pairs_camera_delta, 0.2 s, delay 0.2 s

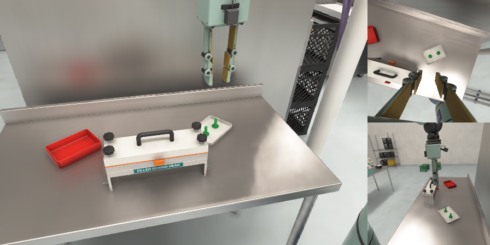R 106 -148 852, 1 81 58, 93 -21 29, 47. Base. Camera 1505, 1 -82 -57

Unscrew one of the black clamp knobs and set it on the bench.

position x=-48 y=+69 z=-19 rotation rx=-1.1 ry=+25.2 rz=+19.0 grip=-2 | base forward=+0 left=+0 turn_left=+0.0
